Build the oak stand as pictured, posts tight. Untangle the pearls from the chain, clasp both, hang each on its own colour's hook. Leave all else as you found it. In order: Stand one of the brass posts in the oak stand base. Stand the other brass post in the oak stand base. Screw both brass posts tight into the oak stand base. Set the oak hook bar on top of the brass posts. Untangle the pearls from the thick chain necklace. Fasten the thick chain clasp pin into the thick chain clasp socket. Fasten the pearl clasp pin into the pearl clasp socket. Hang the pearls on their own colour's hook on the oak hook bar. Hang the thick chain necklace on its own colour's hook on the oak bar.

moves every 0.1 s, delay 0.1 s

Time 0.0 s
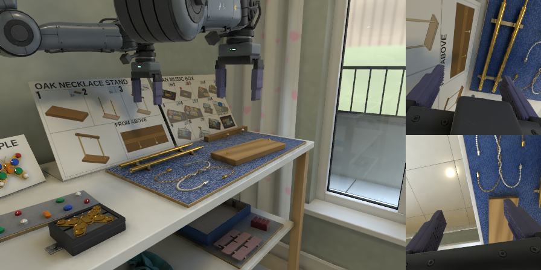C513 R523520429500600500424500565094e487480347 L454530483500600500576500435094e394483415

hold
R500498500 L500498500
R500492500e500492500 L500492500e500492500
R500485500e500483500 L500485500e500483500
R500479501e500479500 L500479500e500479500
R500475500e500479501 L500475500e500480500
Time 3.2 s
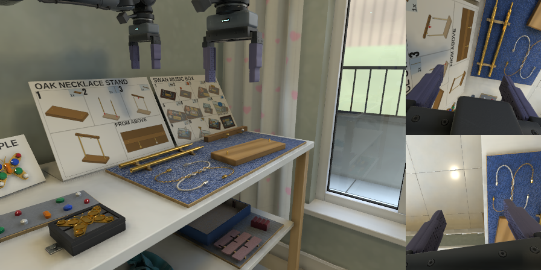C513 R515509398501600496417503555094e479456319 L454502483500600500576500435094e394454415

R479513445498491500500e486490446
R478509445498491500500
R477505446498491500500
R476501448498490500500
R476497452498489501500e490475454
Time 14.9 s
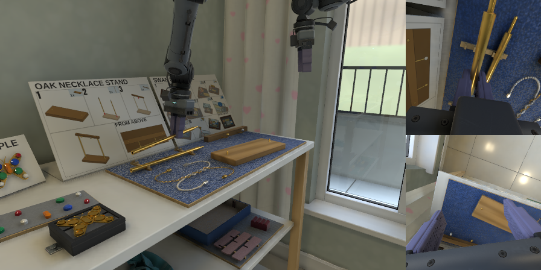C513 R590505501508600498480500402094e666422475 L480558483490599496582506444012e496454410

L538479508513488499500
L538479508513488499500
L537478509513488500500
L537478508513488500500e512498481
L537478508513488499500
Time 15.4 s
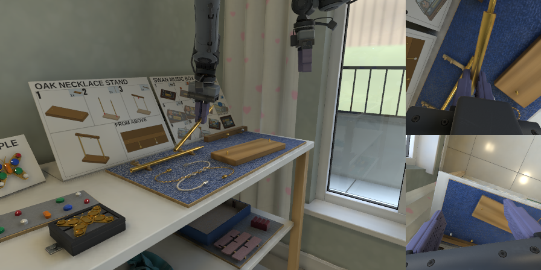C513 R590505501508600498480500402094e666422475 L501546487490598519593516467012e504454395

L537478508513488499500
L536478508513488500500
L536478508513488500500
L536477509513488500500
L536477508513488500500
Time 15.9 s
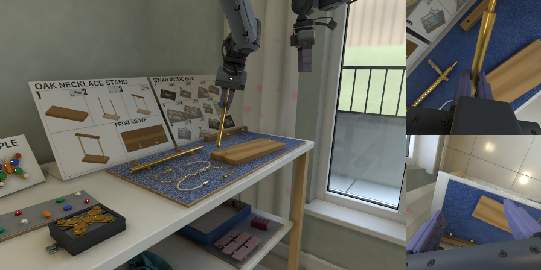C513 R590505501508600498480500402094e666422475 L521534492484590540598519495012e510454389

L534479507513490499500
L531481508514492499500
L526484509516495499500
L523487509517499499500
L520489508517501499500
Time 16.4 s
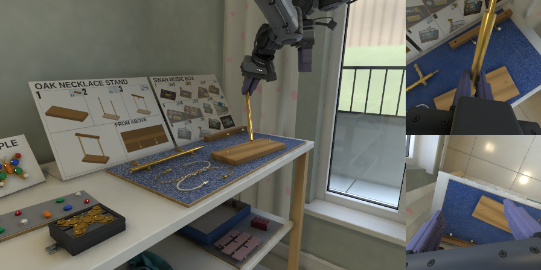C513 R590505501508600498480500402094e666422475 L539522496478577560597516516012e521453388

L519489508517502499500
L519489508517503499500
L519489508518503499500
L519489508518502499500
L519489508517502499500
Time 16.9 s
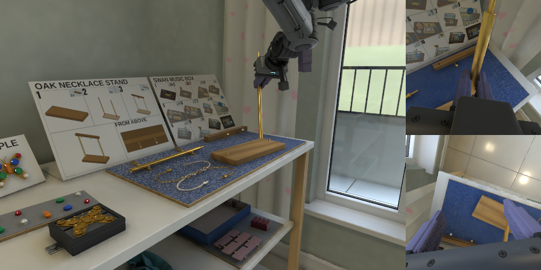C513 R590505501508600498480500402094e666422475 L550516501482553583598508517012e523453386

L519489507517503499500
L518489506517503500500
L515493505515502500500
L513499505512501499500
L508508503507501499500
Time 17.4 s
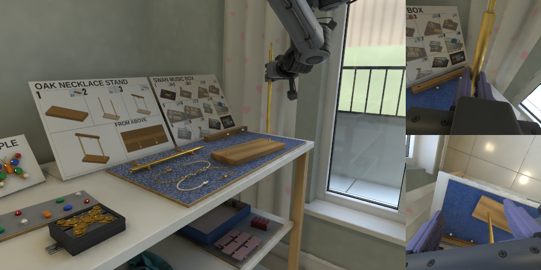C513 R590505501508600498480500402094e666422476 L560511504486524596599502514012e528453391

L503513501
L500512500
L500509500500500500500
hold
hold
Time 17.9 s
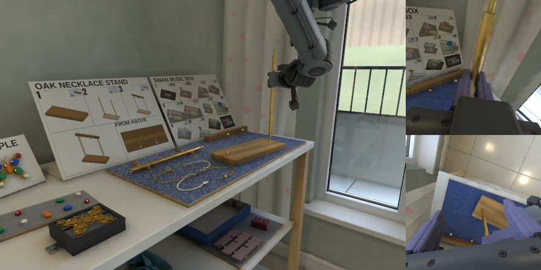C513 R590505501508600498480500402094e666422476 L562516505487518598599500513012e532453396

L500500500
hold
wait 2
L499501500
L499502500
L500503501
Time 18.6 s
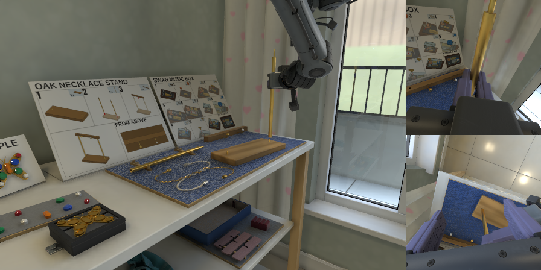C513 R590505501508600498480500402094e666422475 L562516505487518598599500513012e533453396

L500504501
L500505500
L499505500
L500505500
hold
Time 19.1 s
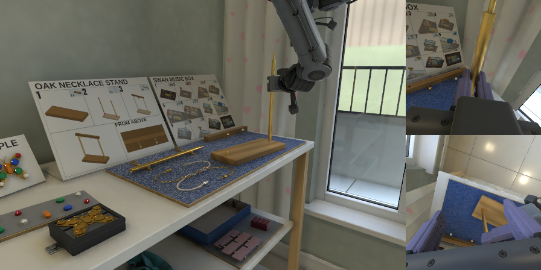C513 R590505501508600498480500402094e666422475 L562519505487518598599500513012e534453397

hold
hold
L500500500500500500530
hold
hold
hold
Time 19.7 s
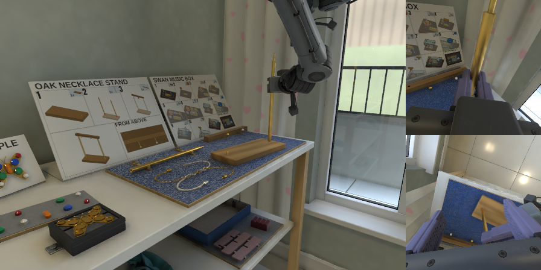C513 R590505501508600498480500402094e666422475 L562519505487518598599500513014e534453398

hold
hold
L500500499
L501499492
L501498484
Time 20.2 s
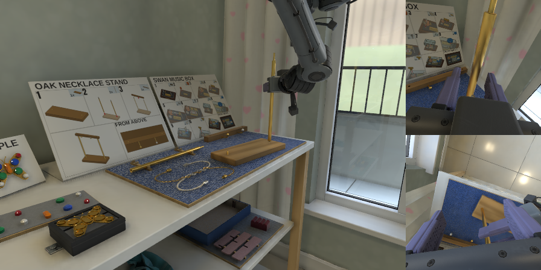C513 R590505501508600498480500402094e666422475 L562519505487518598599500513042e534453398

L499498475498501501500e487500480
L494500471496503501500
L483506475492505502500
R499500500500499500500 L474511483489507504500
R498500502500497500500 L468514489487508504500
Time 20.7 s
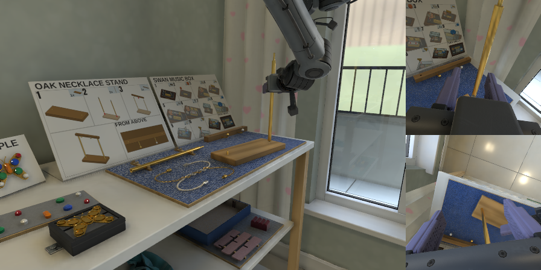C513 R590505501508600498480500402094e666422475 L558521492492527596600504507042e524453386

R497500504500494501500 L466516490485508504500
R495501505500490501500 L465517490485509504500
R493501507500487502500 L464517490485509504500
R492501510500485502500 L463517491485509505500e457491498
R492501508499484502500 L465517490485509504500e459490501
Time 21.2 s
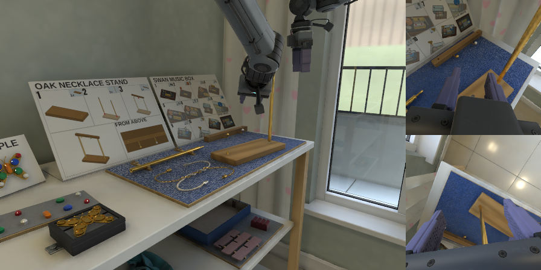C513 R587505504506600499498500400094e664424473 L538530486504552585599512489042e500450379

R491501509500483502500 L464517491485509504500
R492501508500483502500 L464516490485509504500
R492500510500483502500 L465516490485509504500
R491501508499484503500 L463516489485509504500
R490501508500485503500 L463516489485509504500
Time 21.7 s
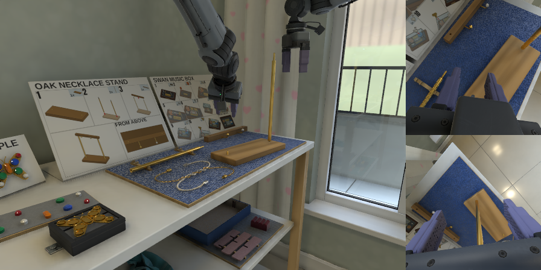C513 R582506509502600500531499405094e656427463 L518539481511575565594514468042e480444381

R488500506500486502500 L463516488485509504500
R485500502500488501500 L464516490485509504500
R479500494500492501500 L463515489485509505500
R476500489 L464515489485509504500
R475500486500499500500 L464515489484509504500e484495525
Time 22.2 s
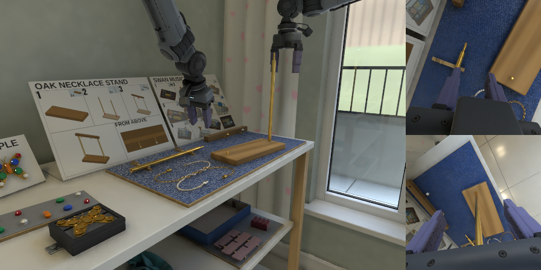C513 R573506509499600500550500414094e651432465 L497548474513591539586510449042e468439387

R479499488 L463515489485508504500
R487499491 L466517489486508504500
R494500494 L475521491489507503500
L483524495492504502500
R500500500 L492522497
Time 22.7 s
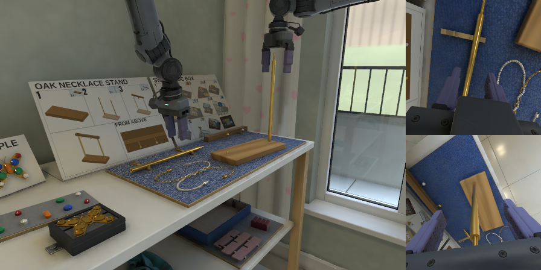C513 R565506504499600500551500414094e652437481 L480558469510598514577501436042e463439401

L498516499
L500508499
L500502500
L500500500500501500500
hold
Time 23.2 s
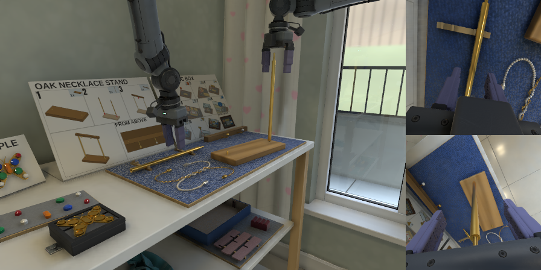C513 R565506504499600500550500414094e652437480 L478564469510599512576500436042e466441407

hold
L500503500
L499507500
L500511501
L500513501
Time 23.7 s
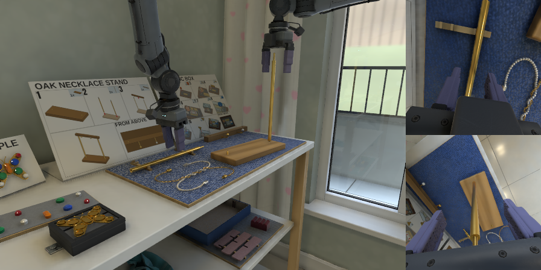C513 R565506504499600500550500414094e652437480 L478566469510599512576500435042e466441408

L500515501
L500515500
L500511500
L499508500
L500504500
